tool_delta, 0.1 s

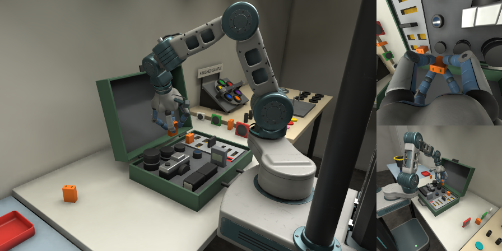R -42 401 978, 19 93 32, -98 21 -3, 29, tips 0 -24 156, 24 0 156, 0 24 156, -23 0 156. Base. Camera 563, 1 38 93, 100 -4 0

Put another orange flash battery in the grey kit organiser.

R464468525499499496485t500508497i488500494m500489494r512500495 B500500500
